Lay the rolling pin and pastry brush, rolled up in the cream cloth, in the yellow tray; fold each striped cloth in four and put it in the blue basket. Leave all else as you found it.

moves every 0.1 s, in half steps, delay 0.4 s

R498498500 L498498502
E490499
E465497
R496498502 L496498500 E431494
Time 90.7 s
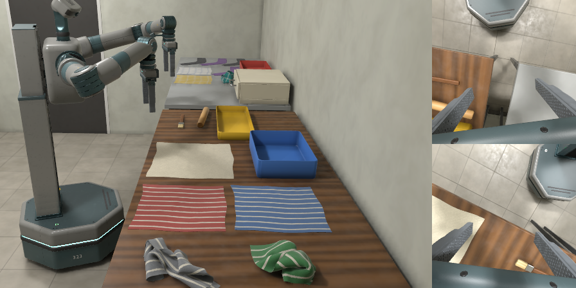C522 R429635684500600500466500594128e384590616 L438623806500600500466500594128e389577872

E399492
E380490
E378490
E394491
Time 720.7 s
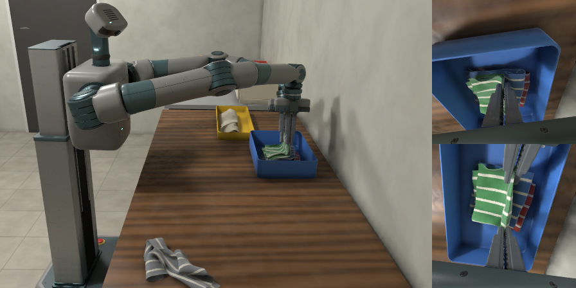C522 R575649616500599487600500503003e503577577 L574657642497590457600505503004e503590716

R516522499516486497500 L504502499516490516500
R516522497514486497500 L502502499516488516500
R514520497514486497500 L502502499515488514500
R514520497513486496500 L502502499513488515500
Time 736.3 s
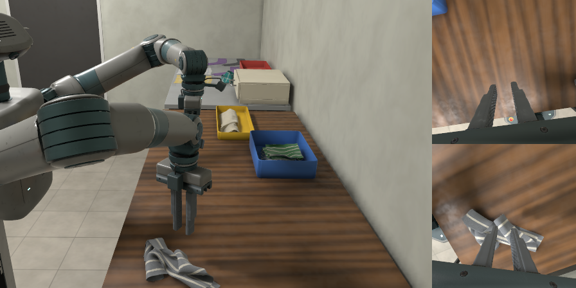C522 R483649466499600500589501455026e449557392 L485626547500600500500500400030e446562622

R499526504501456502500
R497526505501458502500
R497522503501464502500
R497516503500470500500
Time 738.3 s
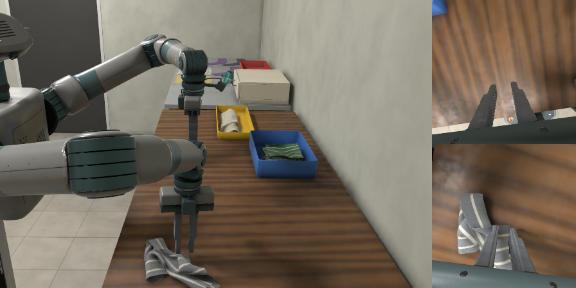C522 R483667468495600499598505521022e457570395 L485626547500600500500500400030e446562622

hold
hold
hold
R500500500
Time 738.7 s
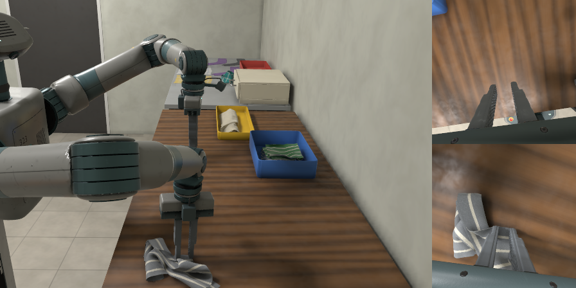C522 R483669468496600499598505521022e457571395 L485626547500600500500500400030e446562622

hold
R503500501
R503500501
hold
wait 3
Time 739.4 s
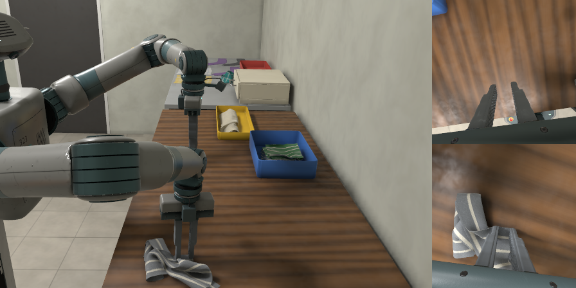C522 R483670468496600499598505521022e457571395 L485626547500600500500500400030e446562622

R497502499
R497504499
R497508499
R499508498
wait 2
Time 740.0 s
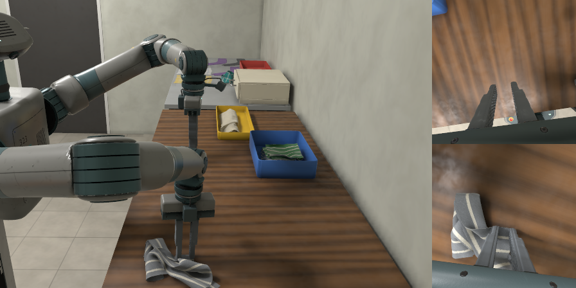C522 R484670468496600499598505521022e457572395 L485626547500600500500500400030e446562622

R497506499
hold
hold
hold
hold
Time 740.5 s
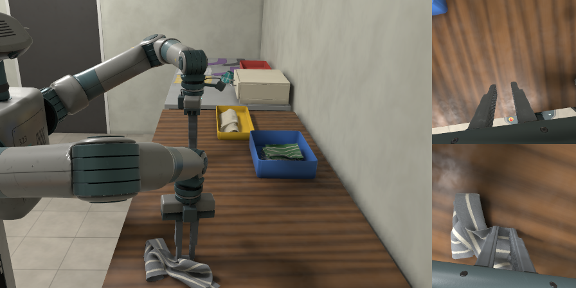C522 R484670468495600499598505521022e457572395 L485626547500600500500500400030e446562622

R499504498499500498497
hold
R499506498499500498497
hold
R500506500500500500497
hold
R500504500500500500497
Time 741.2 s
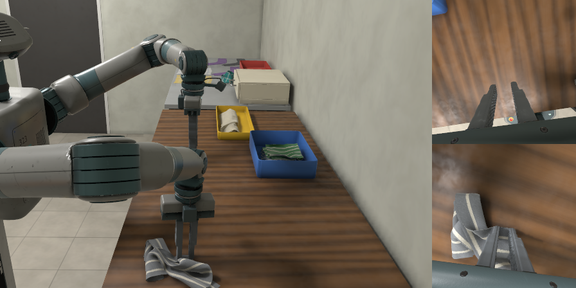C522 R483670468496600499598504521017e457572395 L485626547500600500500500400030e446562622

hold
R497506499499500498497
hold
R497506499499500498497
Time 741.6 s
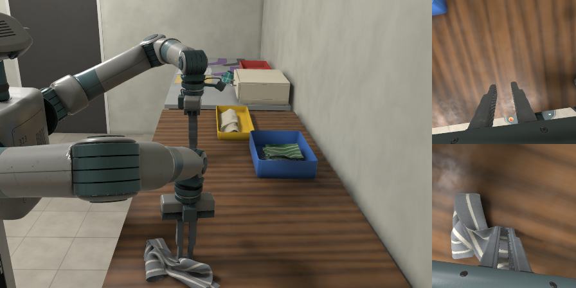C522 R484670468495600499598505521012e458572395 L485626547500600500500500400030e446562622

hold
R500506500500500500497
hold
hold
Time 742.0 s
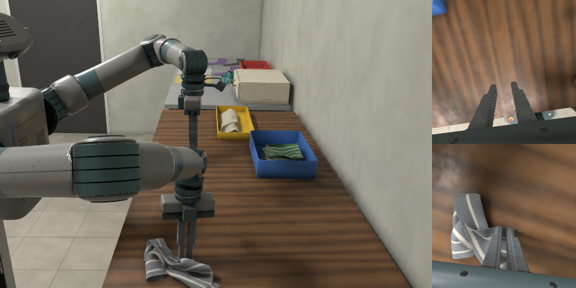C522 R483670468496600499598504521004e457572395 L485626547500600500500500400030e446562622

R499504498
hold
R499506498
hold
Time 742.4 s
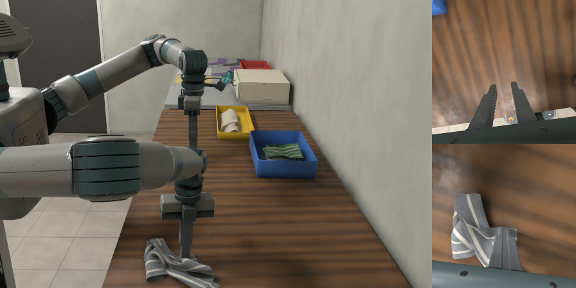C522 R483670468496600498598505521000e458572396 L485626547500600500500500400030e446562622

hold
hold
R499504498
hold
hold
R499506498
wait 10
R499492498
R499484498
R499470498
R497456499
R497446497
R497446497
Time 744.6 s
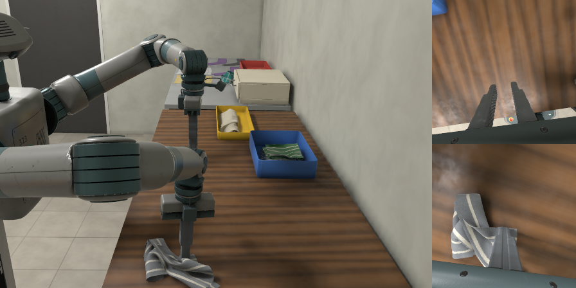C522 R484670468495600499598505521000e457571395 L485626547500600500500500400030e446562622

R499452496
R499462498
R497476499
hold
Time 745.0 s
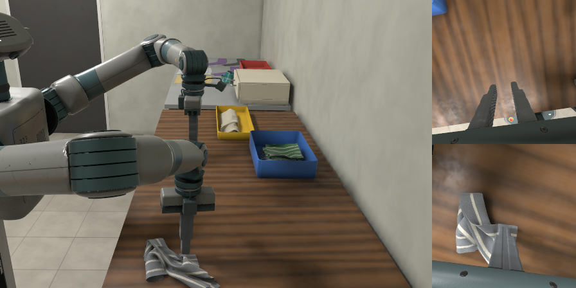C522 R484663468496600499598504521000e455568394 L485626547500600500500500400030e446562622

hold
hold
hold
R503504501502498499524
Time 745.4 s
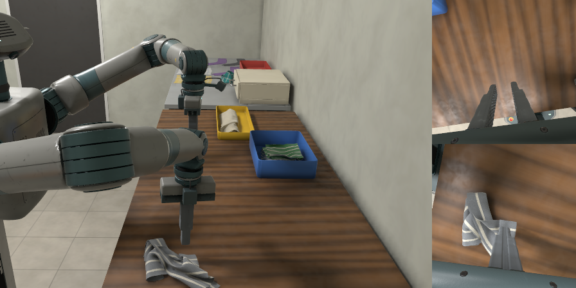C522 R484657468496600499598504521000e454565393 L485626547500600500500500400030e446562622

R505510503
R510516505501496497500
R513522507499496498500
R513524508501494497500e511510515
R513528508501494497500e512516513
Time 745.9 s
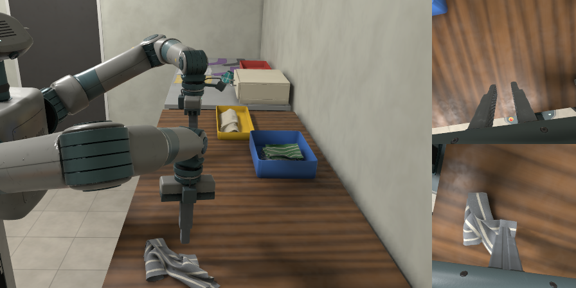C522 R484657468496600499598504522018e454566393 L485626547500600500500500400030e446562622

R513528507501494497500e512518511
R509530503e511520509
R507530502e511522507
R503530501e510524505
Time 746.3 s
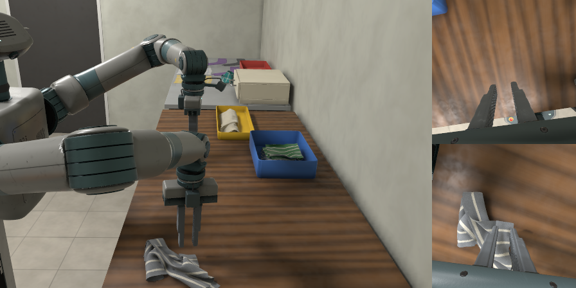C522 R486661469497600499597503524024e456568395 L485626547500600500500500400030e446562622

R500526500e508518504
R497520499e505514503
R497512499
hold
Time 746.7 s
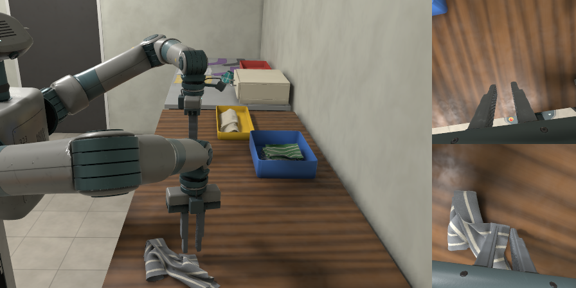C522 R488666469497600499596503526024e458571396 L485626547500600500500500400030e446562622

hold
hold
hold
hold
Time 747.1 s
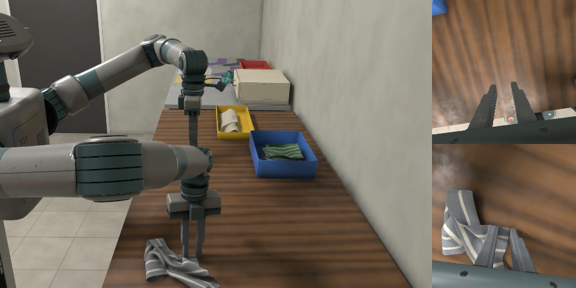C522 R488670469497600499596503526024e458572397 L485626547500600500500500400030e446562622

R498502501
R498504501
R498506501
R498508501
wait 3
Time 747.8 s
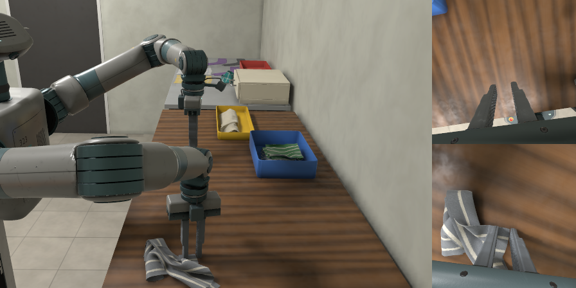C522 R488670469497600499596503526024e458573397 L485626547500600500500500400030e446562622

R498506501
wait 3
R497506499502500499497
hold
hold
R500504500499500498497
hold
R500506500499500498497
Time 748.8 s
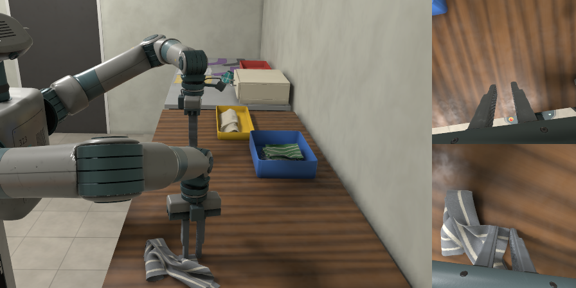C522 R488670469497600499596503527021e458573397 L485626547500600500500500400030e446562622

hold
R497506499502500499497
hold
R499506498501500497497
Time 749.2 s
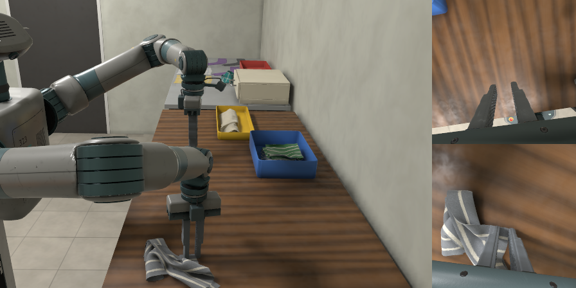C522 R488670470497600499596503527016e458573397 L485626547500600500500500400030e446562622

R499506498499500498500
R500506500499500498497
hold
R500506500500500500497
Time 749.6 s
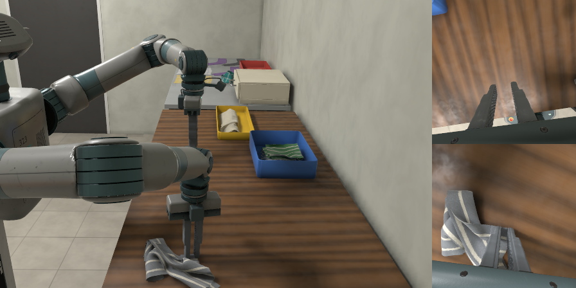C522 R488670470497600500596503527011e458573396 L485626547500600500500500400030e446562622

hold
R499506498
hold
hold
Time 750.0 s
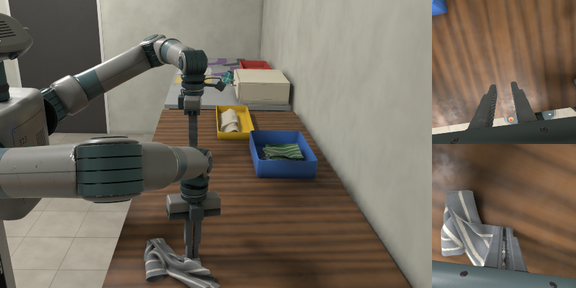C522 R488670470497600499596503527000e458573397 L485626547500600500500500400030e446562622

R499504498
hold
R499506498
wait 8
R499504498
hold
hold
hold
hold
hold
hold
hold
R499496498
R499492498
R502488499
R500484500
R500486500
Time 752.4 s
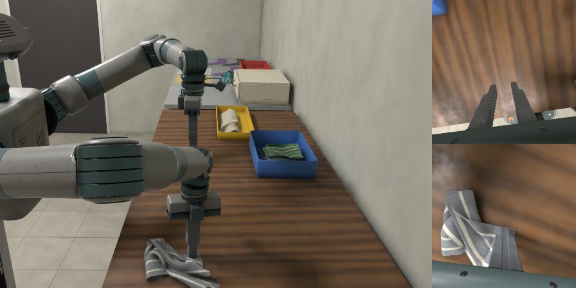C522 R488670470497600499596503527000e458573397 L485626547500600500500500400030e446562622

hold
hold
hold
hold
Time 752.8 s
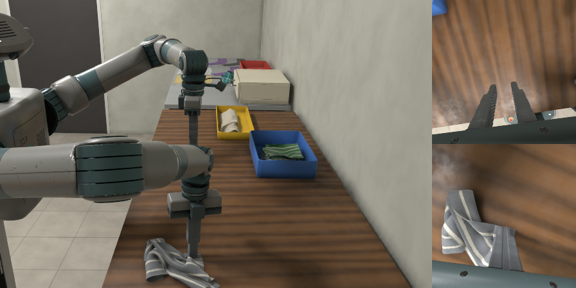C522 R488668470497600499596503527000e458572396 L485626547500600500500500400030e446562622

R500496500500500500530
R500492500
R503488501
R505486503
R507486502
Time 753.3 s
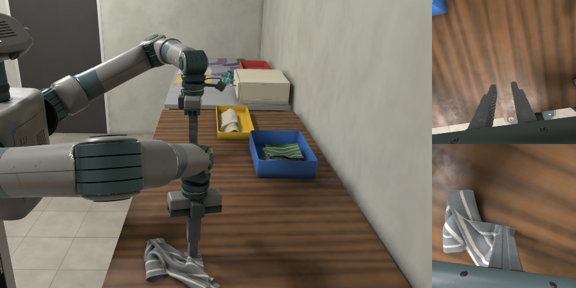C522 R488668469497600499596503527002e458572396 L485626547500600500500500400030e446562622

R507486502
R505484503
R504484501
R504486501
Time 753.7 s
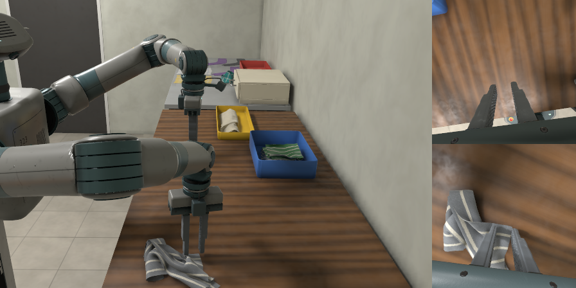C522 R489666470497600499596503527030e458571397 L485626547500600500500500400030e446562622

R503490501
hold
R500496500
hold
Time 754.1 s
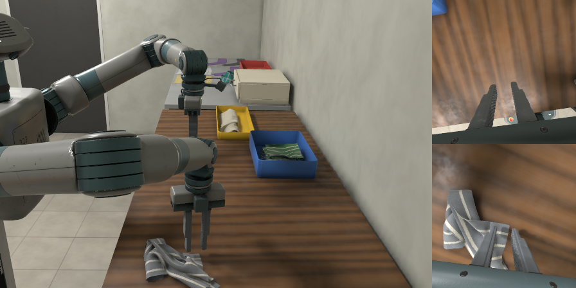C522 R491664470497600499596503527030e458570397 L485626547500600500500500400030e446562622

hold
hold
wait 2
R497502499500500500497
R496506499
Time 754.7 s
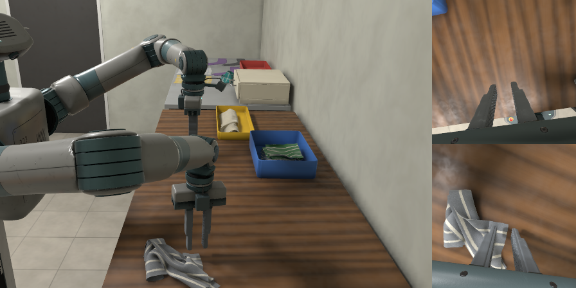C522 R491663470497600499596503527030e458570397 L485626547500600500500500400030e446562622

R496514499
R496518499
R494520500499500503500
R494520500
R496518499
R496514499
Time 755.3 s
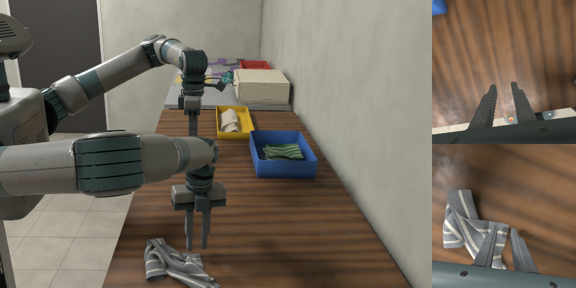C522 R491665470497600499596503527027e458571397 L485626547500600500500500400030e446562622

R497508499
hold
R497500499
hold
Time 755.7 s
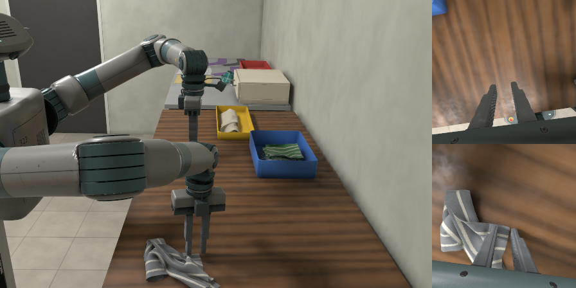C522 R490668470496600499596504527027e459573398 L485626547500600500500500400030e446562622

hold
hold
R498502501
R498504501
R498508501
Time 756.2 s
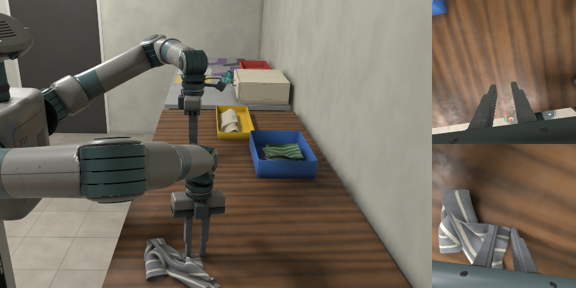C522 R490669470496600499596504527027e459573398 L485626547500600500500500400030e446562622

R499508498
R499508498
R499508498
R497510499
R499508498
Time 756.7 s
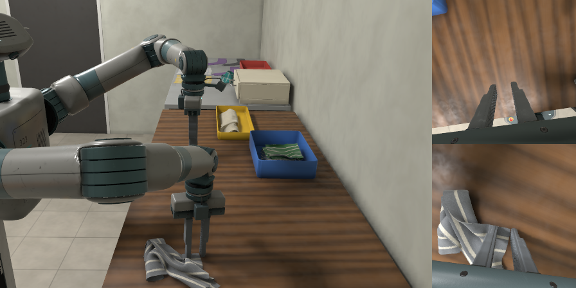C522 R490670470496600499596504527027e459574398 L485626547500600500500500400030e446562622

R499506498
hold
hold
R497506499500500500500
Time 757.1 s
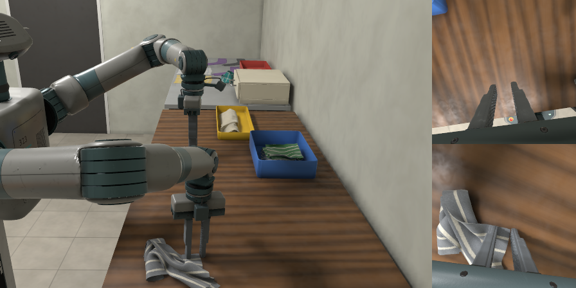C522 R490670470496600499596505527027e459574398 L485626547500600500500500400030e446562622

R499506498499500504500
R497506499497500505500
hold
R497504499
R497504499500500500500
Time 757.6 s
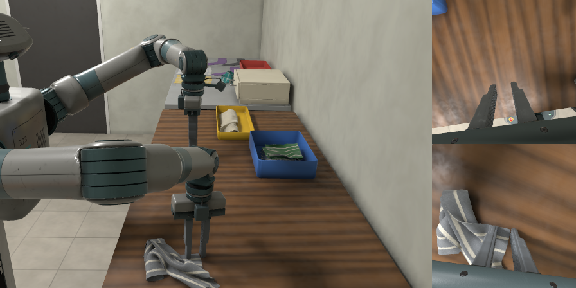C522 R490670470495600499596505527027e460575398 L485626547500600500500500400030e446562622

hold
hold
R497506499500500500497
R497506499501500502500
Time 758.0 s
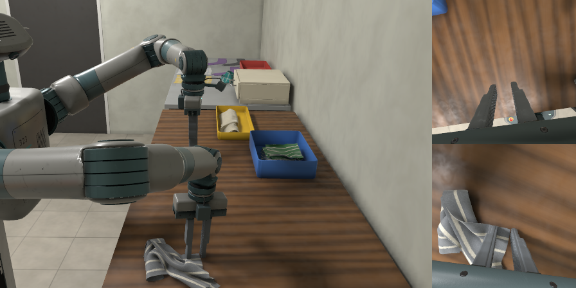C522 R490670470493600498596507527027e460575399 L485626547500600500500500400030e446562622

R497506499499500503497
R497506499499500504500
R495506497499500503497
R495506497499500504500
R495506497499500504497
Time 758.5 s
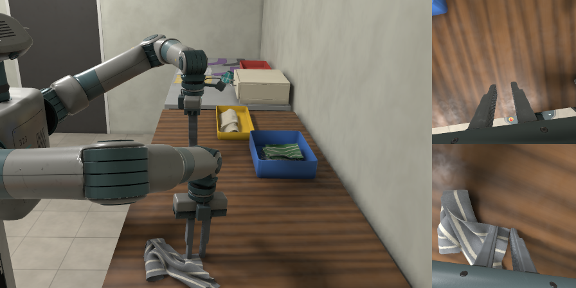C522 R490670470492600498596508527022e460575399 L485626547500600500500500400030e446562622

R495506497497500505500
R495506497497500505497
R493506498
R493506498499500504497
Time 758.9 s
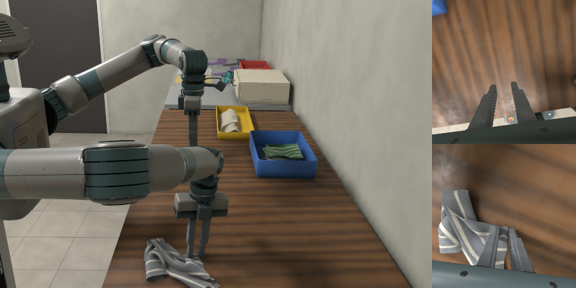C522 R490670470490599498596510527017e461575400 L485626547500600500500500400030e446562622

R493506498499500504500
R493506498499500504497
hold
R495506497499500503497
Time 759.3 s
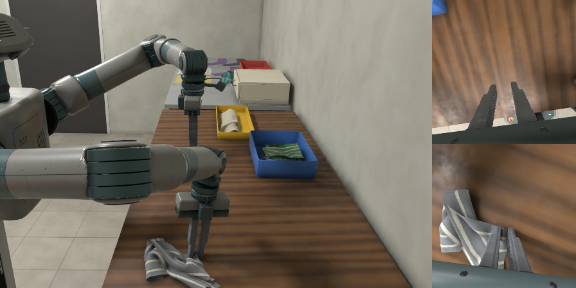C522 R490670470488599497596512526012e461576400 L485626547500600500500500400030e446562622

hold
hold
hold
R496508499
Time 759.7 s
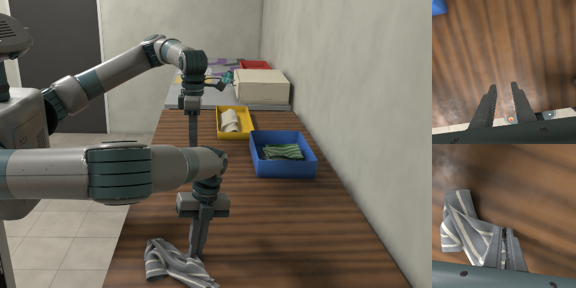C522 R490670470487599496595514526003e461576401 L485626547500600500500500400030e446562622

hold
hold
R495508497500500500497
hold
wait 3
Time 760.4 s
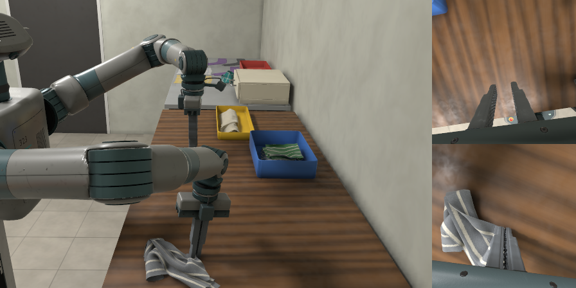C522 R490670470486599496595514526002e461576401 L485626547500600500500500400030e446562622

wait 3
R492486496501500497500 L499498503
R490464495503500495500 L497498505
R487430493505500490500 L497498509
R485402492507500487500 L493498513
R483386493505500488500e463434468 L492498515
R481382491503500489500 L490498516
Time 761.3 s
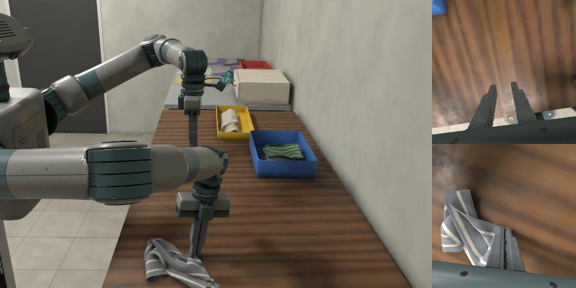C522 R489670470487599496596513526002e460575400 L485626547500600500500500400030e446562623

R481382493501500489500 L491500518
R479382494501500489500 L491500518
R479382492501500491500 L491498518
R479382494500500492500e463440491 L489498518
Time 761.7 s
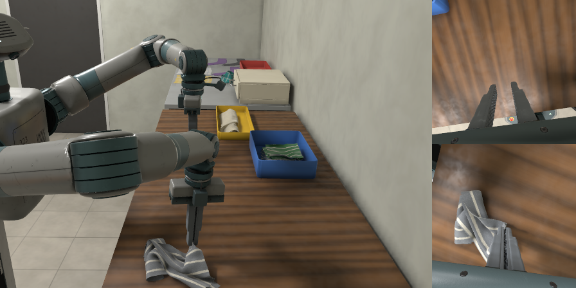C522 R487655469494600500596506526002e454565394 L484626549500600500500500400030e444563625

R485382498500498494500e466438500 L489498518
R492382509498496492500 L489500518
R502384518500496494500 L491500519
R508386527500496494500 L491502519
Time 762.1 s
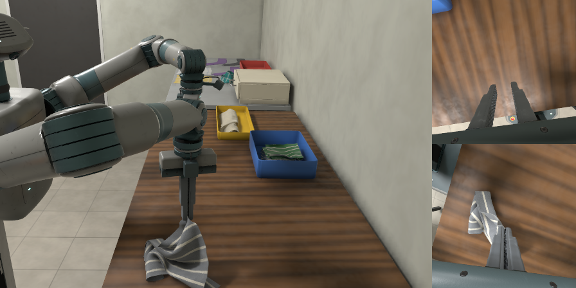C522 R484635468500600500596500526002e448555391 L483626552500600500500500400030e443563627

R512388532500494494500 L491502519
R516388537498494494500e491450551 L491502518
R516388539498492494500 L491502519
R519388540498494494500 L491502519
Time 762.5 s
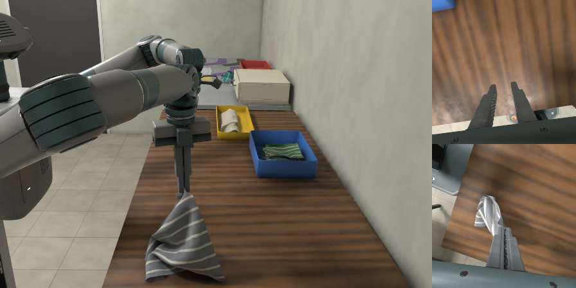C522 R483616469504600500596496528002e443545393 L482626555500600500500500400030e441564630

R520390542500494494500 L491502519
R521396548500492494500 L491502519
R527408561500490494500e503464583 L490502522
R532424576498488492500 L490502522
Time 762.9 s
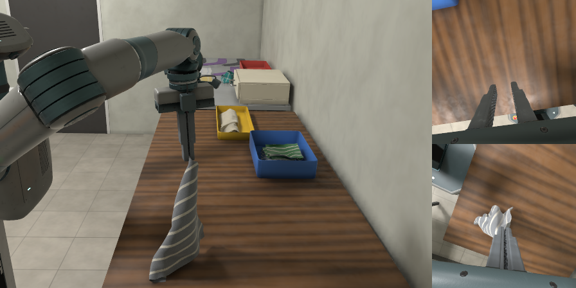C522 R486598475507600499595494532002e442537402 L481627559500600500500500400030e439565633

R537440591498488492500 L489502524
R540452599498486492500 L489502526
R543460602500486494500 L489502526
R541464598500486494500 L491502524
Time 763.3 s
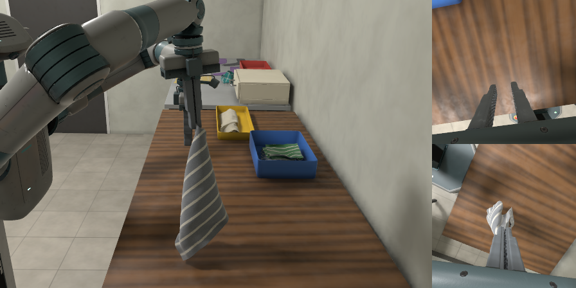C522 R491581484509600500593491536002e442531414 L480627562500600500500500400030e436567635

R536470587500488494500 L491502519
R528476569498490494500 L492500515
R518484543
L495498504
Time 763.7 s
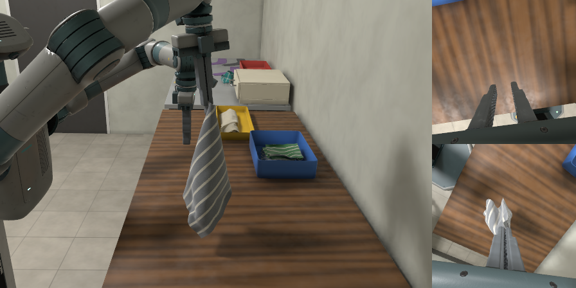C522 R498573500512599499590489543002e445530434 L478628567500600500500500400030e433568639

hold
hold
hold
hold
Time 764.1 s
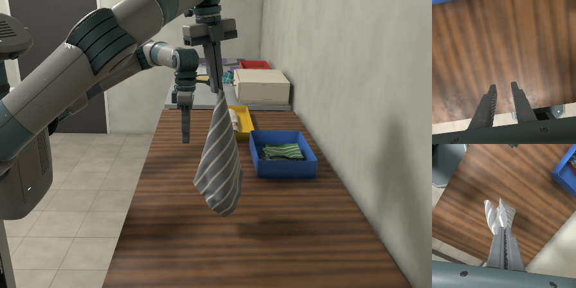C522 R503570511515599499587488548002e446530446 L477628570500600500500500400030e432569640

hold
hold
R496500495
hold
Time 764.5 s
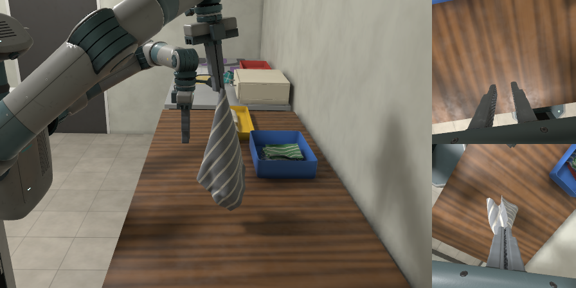C522 R503569511515599499587487548002e446530446 L477628570500600500500500400030e432569641

hold
hold
hold
hold
